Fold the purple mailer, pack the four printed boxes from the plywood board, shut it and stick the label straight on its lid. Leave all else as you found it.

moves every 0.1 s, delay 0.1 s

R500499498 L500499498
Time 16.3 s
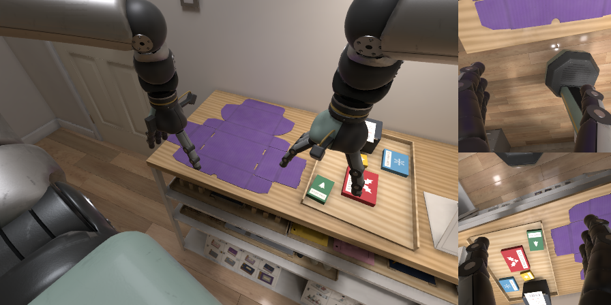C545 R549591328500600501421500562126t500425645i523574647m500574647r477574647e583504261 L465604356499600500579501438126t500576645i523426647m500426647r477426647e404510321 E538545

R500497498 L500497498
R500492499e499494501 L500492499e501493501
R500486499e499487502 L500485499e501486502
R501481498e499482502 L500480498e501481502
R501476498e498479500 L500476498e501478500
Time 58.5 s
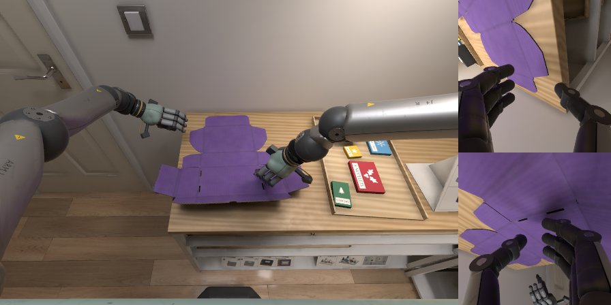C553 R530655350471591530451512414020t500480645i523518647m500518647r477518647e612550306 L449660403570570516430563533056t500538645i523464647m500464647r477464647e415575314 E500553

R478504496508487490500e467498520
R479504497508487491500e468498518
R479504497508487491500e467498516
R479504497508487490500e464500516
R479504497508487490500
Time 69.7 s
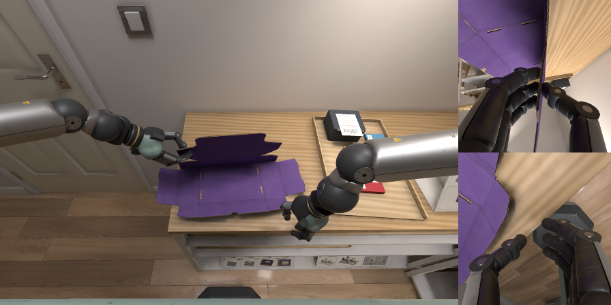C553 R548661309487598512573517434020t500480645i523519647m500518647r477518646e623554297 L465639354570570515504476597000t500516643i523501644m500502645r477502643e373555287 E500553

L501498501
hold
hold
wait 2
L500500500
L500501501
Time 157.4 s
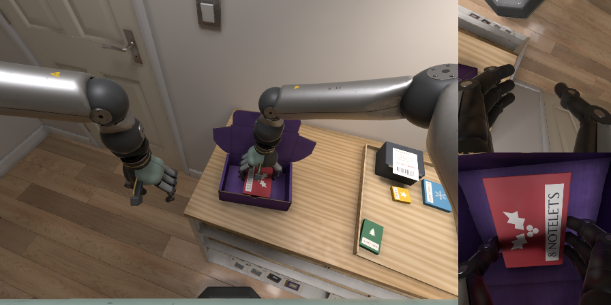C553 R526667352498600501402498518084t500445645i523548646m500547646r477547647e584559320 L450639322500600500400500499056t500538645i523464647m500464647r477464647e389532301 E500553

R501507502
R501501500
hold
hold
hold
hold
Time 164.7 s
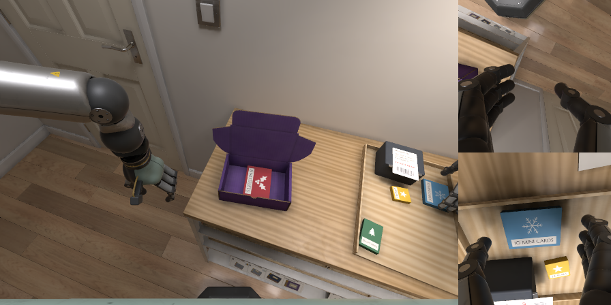C553 R677662337499600499459498409123t500429645i523570647m500570647r477570647e633560284 L450639322500600500400500499056t500538645i523464647m500464647r477464647e389532301 E500553

R498521501i500496500m500496500r500496500
R499516500t500502500i500496499m500496499r500496499
R499507499t500502500i500496500m500496500
Rt500502500i500496500m500496500r500496500
Rt500503500i500495500m500495500r500495500
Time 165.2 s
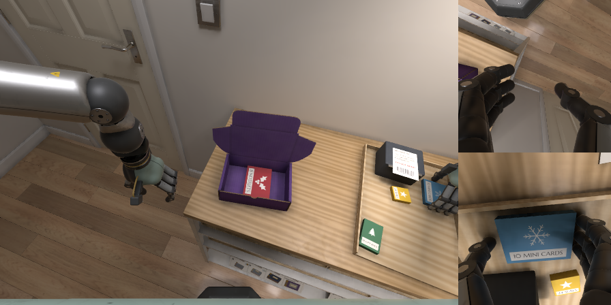C553 R677671339499600499459499409110t500435645i523563647m500562647r477563647e628568289 L450639322500600500400500499056t500538645i523464647m500464647r477464647e389532301 E500553

R498499498t500503500r500495500
Rt500504500i500496500m500495500r500495500
Rt500504500i500495500m500495500r500495500
Rt500505500m500495500r500495500
Rt500505500i500495500m500495500r500495500
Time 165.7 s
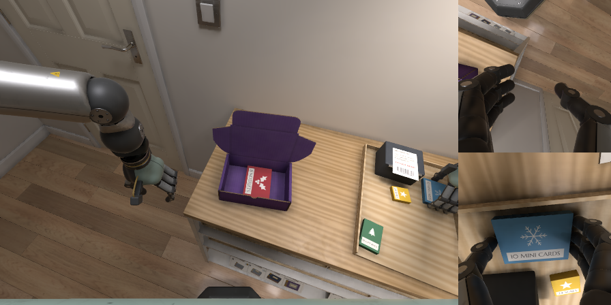C553 R677671339499600499459499409101t500438645i523557647m500556647r477557647e628568289 L450639322500600500400500499056t500538645i523464647m500464647r477464647e389532301 E500553

Rt500500501i500495500m500495500r500495500
Ri500499500m500500501r500499500
Rt500506501i500499500m500498500r500498500
Rt500512501i500498500m500497500r500497500
Rt500516501i500496500m500494500r500495500
Rt500513501i500495501r500494501
Rt500514501i500492501m500491501r500492501
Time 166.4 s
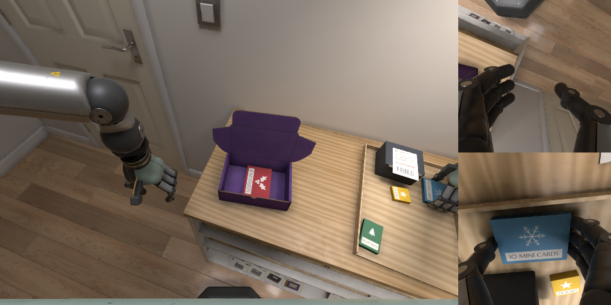C553 R677671339499600499459499409095t500441645i523554647m500554647r477554646e628568289 L450639322500600500400500499056t500538645i523464647m500464647r477464647e389532301 E500553

hold
R497498497
hold
R497498498
hold
hold
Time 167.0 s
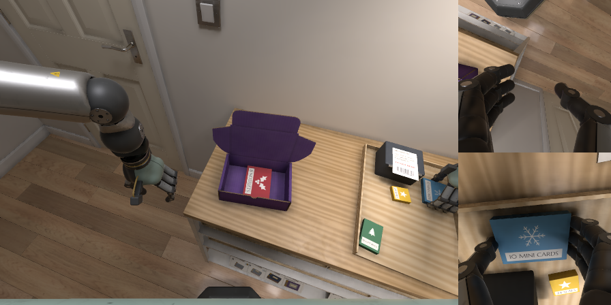C553 R676671338499600499459499409095t500441645i523553647m500553647r477553647e629567288 L450639322500600500400500499056t500538645i523464647m500464647r477464647e389532301 E500553

R499496498
R499485498
R498473497
R493470490500502500500
R486475481499505500500
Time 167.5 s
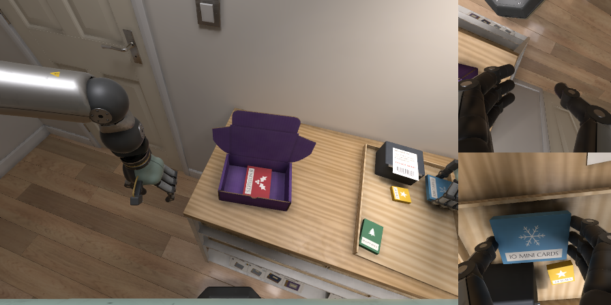C553 R676664338499600499459499409095t500441645i523553647m500553647r477553647e631562285 L450639322500600500400500499056t500538645i523464647m500464647r477464647e389532301 E500553

R475482472499509500500
R465487467500511500500
R457489470500512500500
R450491478500513501500
R447492487500513501500
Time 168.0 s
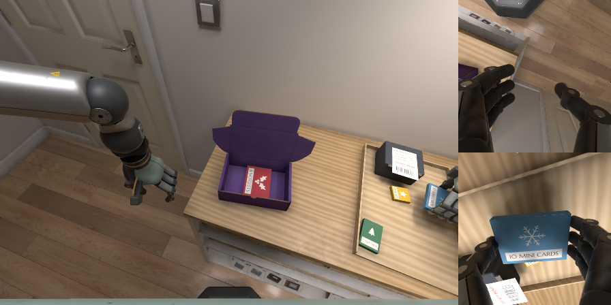C553 R659656324500600499442499419095t500441645i523553647m500553647r477553647e644554260 L450639323500600500400500499056t500538645i523464647m500464647r477464647e388532302 E500553

R446493493499513501500
R446494497499513501500
R446494501500513500500
R446494504500512500500
R446495506500512501500
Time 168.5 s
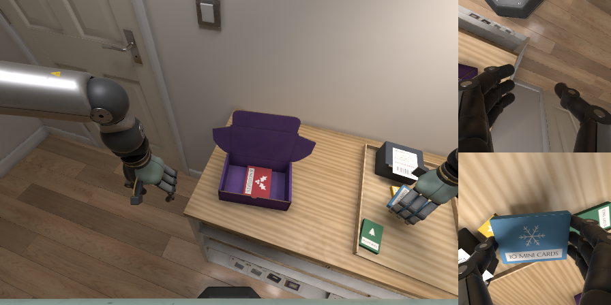C553 R630653321499600499424499436095t500441645i523553647m500553647r477553647e646554254 L450639323500600500400500499056t500538645i523464647m500464647r477464647e389532301 E500553

R447496508499512501500
R447496509499512500500e491496533
R446496510500513500500
R446496511500513500500
R447497511500513500500
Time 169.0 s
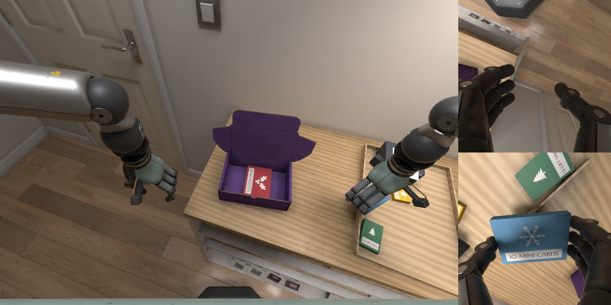C553 R601651326499600499411499455095t500441645i523553647m500553647r477553647e641553269 L450639323500600500400500499056t500538645i523464647m500464647r477464647e389532301 E500553

R447497512500513500500
R448497513500513500500
R449498513500512500500e472499541
R448498513500513500500e468497540
R448497513500513500500e465493539 Le500500501
